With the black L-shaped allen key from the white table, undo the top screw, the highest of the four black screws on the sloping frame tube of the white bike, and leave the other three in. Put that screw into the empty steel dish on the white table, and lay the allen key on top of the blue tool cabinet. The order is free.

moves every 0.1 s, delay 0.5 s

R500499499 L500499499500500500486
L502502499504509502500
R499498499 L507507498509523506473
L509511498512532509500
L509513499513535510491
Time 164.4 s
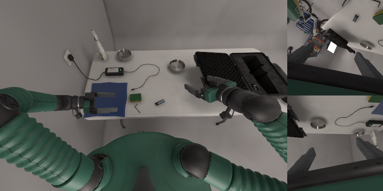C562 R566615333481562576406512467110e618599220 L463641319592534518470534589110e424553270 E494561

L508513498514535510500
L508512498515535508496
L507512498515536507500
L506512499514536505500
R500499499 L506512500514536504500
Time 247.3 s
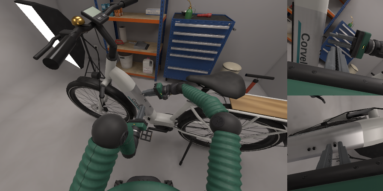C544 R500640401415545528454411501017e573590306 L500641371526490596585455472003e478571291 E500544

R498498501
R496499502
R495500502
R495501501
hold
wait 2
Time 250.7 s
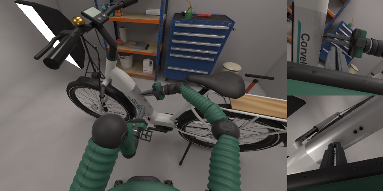C544 R498641401415545527536587466007e582605309 L500641371526489596585455472003e478571291 E500544

R498497502548476486500
R498497502548476485500e501514501
R498496502545478486500
R498496502529486491500
hold
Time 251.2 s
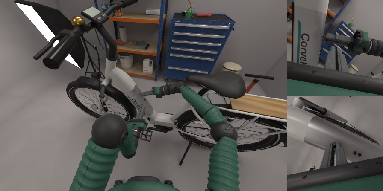C544 R498641401415546527551557565007e584611310 L500641371526490596585455472003e478571291 E500544

hold
hold
R499496501
R500495500
R502494500
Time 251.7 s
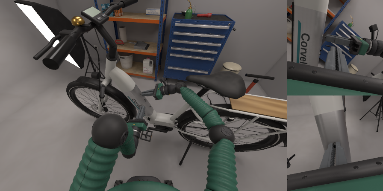C544 R498641401415546527524486596007e584616310 L500641371526490596585455472003e478571291 E500544

R503493499
R504493499
R503496497
R502497498
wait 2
R499499499
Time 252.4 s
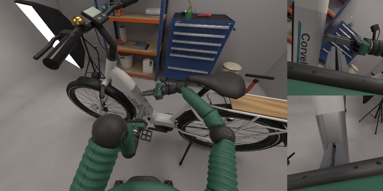C544 R499640401415545528522481596007e585616310 L500641371526490596585455472003e478571291 E500544

hold
hold
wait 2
L500499499e491501506
Le484501509
hold
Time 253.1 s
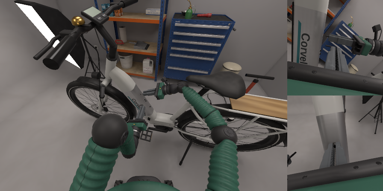C544 R500639401415545528522482596007e586616309 L500641371526490596585455472003e478571291 E500544

hold
hold
hold
hold
B496500500
B487500500
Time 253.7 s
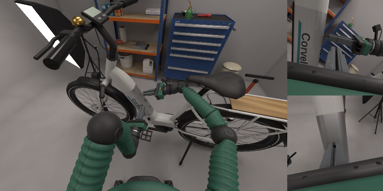C544 R500639401415545528522482596007e587616309 L500641371526490596585455472003e474571293 E500544

B475501500
R499496497501500500500 B464501500
B455501500
B448502501
R500498499 B442502501
B437502500
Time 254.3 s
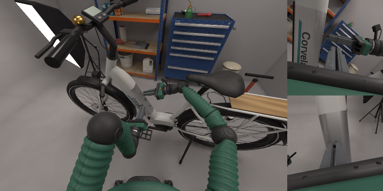C544 R500640400415545528522482596007e586616310 L500641371526490596585455472003e474571294 E500544

B435502500
B434502500
B436502500
B439502500
B445501500
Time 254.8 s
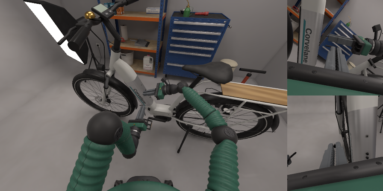C544 R500639401415545528522482596007e587616312 L500641371526490596585455472003e474571296 E500544

B452501501
B460501501
B470501500
B481501500
B492500500
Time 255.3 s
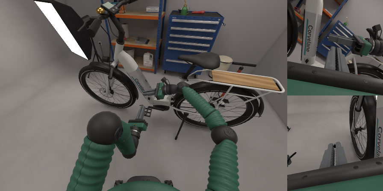C544 R500639401415545528522482596007e587616312 L500641371526489596585455472003e474571296 E500544

hold
hold
hold
hold
L499498499
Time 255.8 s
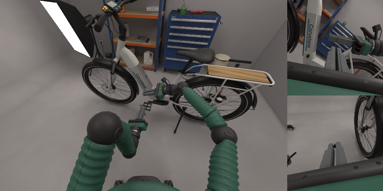C544 R500639401415545528522481596007e587616310 L500641371526489596585455472003e474571294 E500544

hold
hold
R512497487495511498500 L491500513487500502500
R524496475490522497500 L483503526473499505500
R532495465488528496500 L474499521466498508500
R533498463487529495500 L464495505464498509500
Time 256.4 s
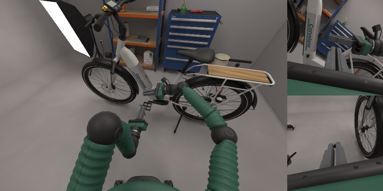C544 R500639401415545528522482596007e587616309 L500641371526490596585455472003e474571293 E500544

R534500462485530495500 L455489489464497510500
R536499459484532495500 L446483469464495511500
R539499457483533495500 L443480454466494511500
R541499456483534495500 L445478444470493510500
R541499456484535495500 L448478441473493509500
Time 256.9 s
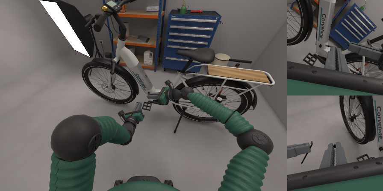C544 R510638391429553547551492586007e599601296 L493642379524525594589455490003e465559281 E500544

R539498456484534495500 L451477440476492509500
R536497456484532495500e436475460 L459479444480493507500
R531498461486528496500e454487472 L475488465487495505500
R526500465487524496500e479495482
R523499470489521497500e497499489
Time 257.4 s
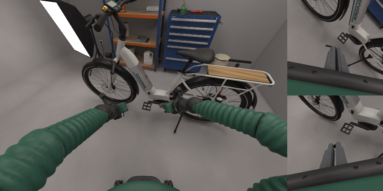C544 R531639370467572560590505543007e585559267 L466632360507575566595474519003e453546248 E500544

R514496480493513498500 L501500500
R504495491497505499500
R499496498
hold
hold
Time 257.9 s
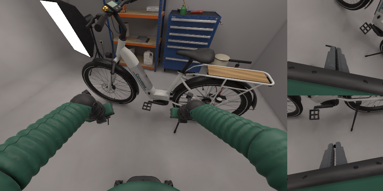C544 R548639352500586551600503495007e559547248 L453626342496588547594487531003e450546234 E500544

hold
hold
L501499500
hold
hold
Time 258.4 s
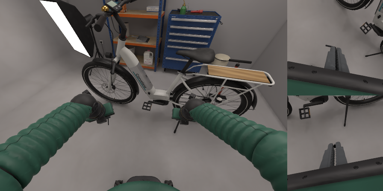C544 R552639347508589544599500483007e560547246 L453626342496588547594488531003e450546234 E500544

hold
R500497499
R500495499 L500496499
R500492499e499493500 L500492499e499494501
R499489499e497488501 L500488499e499488501
R499486499e497484501 L500486500e500485501
R500483499e499483501 L500484499e501483501
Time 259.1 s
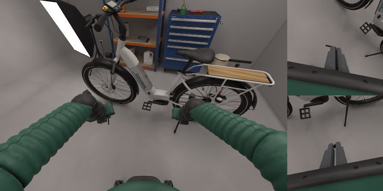C544 R552639347508589545599500483007e560547246 L453626342496588547594488531003e450546234 E500544

R501479500e499480501 L500479499e500480501
R500476499e500478500 L500476499e500478500
R499473499e502478499 L500473499e500478500
R500471499e504479498 L500470499e500478499
R500474499e502479499 L500473499e500479500
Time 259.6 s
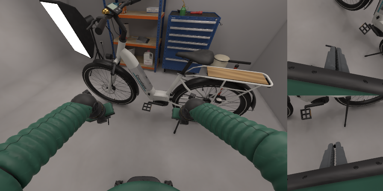C544 R551638347508589545599500483007e560547246 L453626342496588547594488532003e450546234 E500544

R500477499e500479500 L500478499e500479501
R500479499e499479501 L500480500e500479501
R500478499e499479501 L500478500e500479501
R500477499e500479500 L500477499e500479500
R500476499e501479500 L500477499e500479500
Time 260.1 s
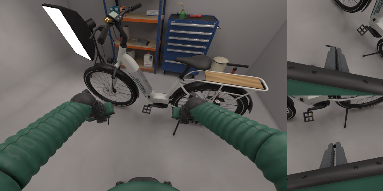C544 R551637347507589545599500483007e561547246 L453625342496588547594488531003e450546234 E500544

R500478499e500479500 L500478499e500479500
R500479499e499479501 L500479499e500479501
R500478499e499479500 L500477499e500479500
R500477499e500479500 L500477499e500479500
R500478499e500479501 L500478499e500479500
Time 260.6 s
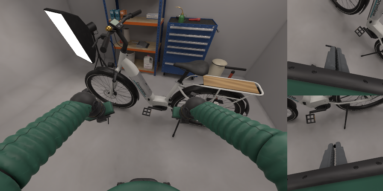C544 R551637347508589545599500483007e561547246 L453624342496588547594488531003e450546234 E500544

R500478499e499479501 L500479499e500479501
R500478499e499479501 L500478499e500479501
R500478499e499479501 L500478499e500479501
R500477499e500479500 L500476499e500479500
R500477499e500479500 L500477499e500479500
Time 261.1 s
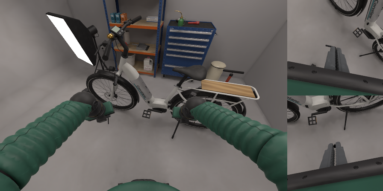C544 R551637347508589545599500483007e561547245 L453624342496588547594488531003e450546234 E500544

R500477499e500479500 L500477499e500479500
R500478499e499479501 L500478499e500479501
R500478499e499479501 L500479499e500479501
R500478499e499479501 L499479499e501479501
R500477499e500479500 L499477499e501479500
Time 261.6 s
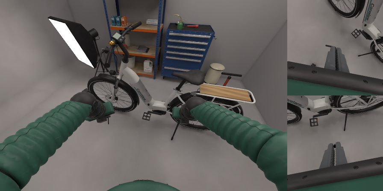C544 R551637347508589545599500483007e561547246 L453624342496588547594488531003e450546234 E500544

R500478499e500479501 L500477499e500479500
R500477499e500479500 L500477499e500479500
R500478499e499479501 L500478499e500479501
R500478499e499479500 L500478499e500479501
R500478499e500479500 L500478499e500479501
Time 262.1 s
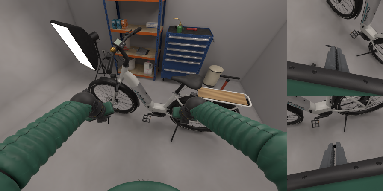C544 R551637347508589545599500483007e561547245 L453625342496588547594488531003e450546234 E500544

R500477499e500479500 L500478499e500479501
R500478499e499479501 L500478499e500479501
R500478499e499479500 L500478499e500479500
R499477499e500479500 L500477499e500479500
R499478499e500479500 L500478499e500479500
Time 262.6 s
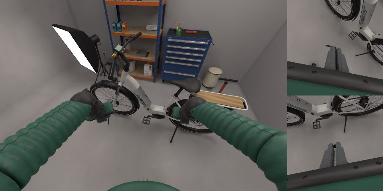C544 R552637347507589545599500483007e561547246 L453624342496588547594488531003e450546234 E500544

R500478499e499479501 L500478499e500479501
R500478499e499479500 L500478499e500479501
R500478499e500479500 L500478499e500479500
R500479498e499479501 L500479499e500479501
R500482498e496478501 L500482499e500478501
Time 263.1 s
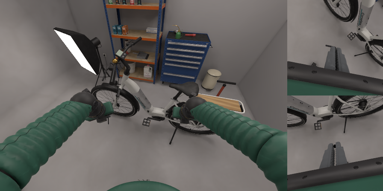C544 R552637347508589545599500483007e561546246 L453625342496588547594488531003e450545234 E500544

R500486499e495481502 L500486499e500481502
R500489499e498488502 L499490499e500488501
R499492499e500494500 L499493499e500494500
R500495499e500498500 L500495498
hold
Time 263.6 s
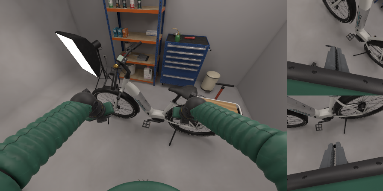C544 R552637347507589545599500483007e561547246 L453625342496588547594488531003e450546234 E500544

hold
hold
B499500501
B492504508
L500498499 B480509520
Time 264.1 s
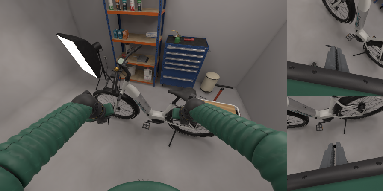C544 R551639347508589545599500483007e559547246 L453627342496588547594488531003e450546234 E500544

B466515532
B456519542
B449522548
B447523551
B448522550
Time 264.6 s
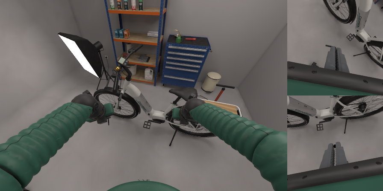C544 R551639347507589544599501483007e559547245 L453627341495588546594488532003e449546234 E500544

B454519545
B463515536
B474511525
B487506512
B493505508
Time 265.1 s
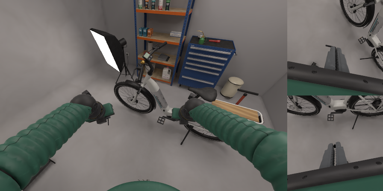C544 R552638347508589545599500483007e562547248 L453626342496588547594487531003e452546238 E500544

B488511515
B477522527
B467531538
B460536546
B456538550
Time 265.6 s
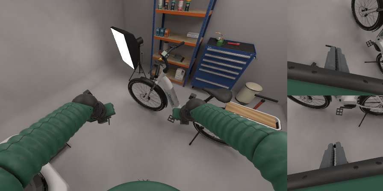C544 R553638348508589545599500483007e561547248 L454626343496588547594487531003e452546236 E500544

B456537550
B460533546
B466527538
B476520528
B487511516
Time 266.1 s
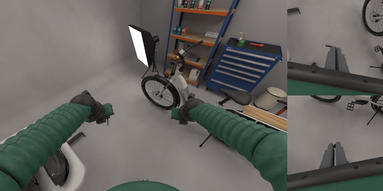C544 R550638347508589545599500483007e561547247 L452626342496588547594488531003e451546237 E500544

B495506509
B494510515
B489519530
B482529545
B477537557
